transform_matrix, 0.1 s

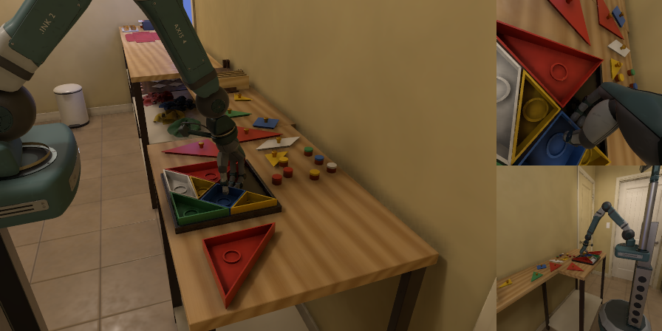R 494 39 26, -14 -42 -90, 68 61 -40, 17, tips 15 15 124, 20 47 121, 4 48 120. Base. Camera 266 -731 532, 29 83 -48, 94 -34 -1
matrix: -0.714 0.685 -0.145 0.494 0.671 0.612 -0.419 0.039 -0.198 -0.396 -0.897 0.026; gripper: 0.017; thumb: 0.015 0.015 0.124; index: 0.020 0.047 0.121; middle: 0.004 0.048 0.120
base: 0.000 0.000 0.000

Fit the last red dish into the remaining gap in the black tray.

matrix: -0.714 0.685 -0.145 0.495 0.671 0.611 -0.419 0.040 -0.199 -0.397 -0.896 0.041; thumb: 0.015 0.016 0.124; index: 0.021 0.047 0.121
